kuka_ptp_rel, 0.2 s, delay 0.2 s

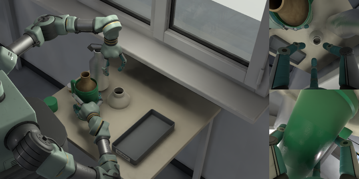R joints 38 18 -69 98 -115 21 55, 445 176 96, 22 96 -18, -97 22 -1, 102, tips 0 -83 143, 30 37 148, -31 34 146. L joints 92 24 -83 73 -133 122 91, 593 152 229, 0 0 -100, 10 99 0, 57, tips 0 36 146, 31 -18 147, -31 -18 147. Torso joints 284. Base. Camera -228 -1083 1509, 44 57 -69, 80 -59 3

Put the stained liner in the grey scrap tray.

R: PTP_REL {A1 0.02, A2 0.00, A3 0.04, A4 0.04, A5 -0.08, A6 0.07, A7 0.09}
R: GRIP(86.8)
L: PTP_REL {A1 -1.25, A2 4.00, A3 3.49, A4 11.39, A5 -0.46, A6 3.40, A7 5.53}
